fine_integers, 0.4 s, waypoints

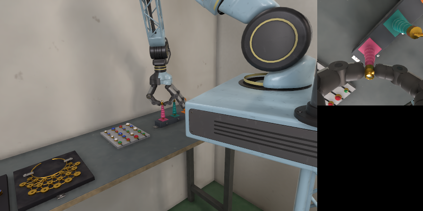R 610 -231 113, 0 0 -100, -89 -45 0, 12, tips 0 -20 157, 30 113 166, 0 15 160, -30 112 166. Base. Camera -55 582 457, 62 -72 -31, -77 -63 -7
61048,-23079,11261,-26705,16467,-39,1174,0,-1970,15734,3034,11300,16618,0,1533,16030,-3034,11237,16631,0,0,0

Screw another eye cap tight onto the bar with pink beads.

60973,-22982,11159,-25514,18270,-50,0,0,-1268,15434,3034,10700,17018,0,227,15326,-3034,10685,17012,10,-3,3
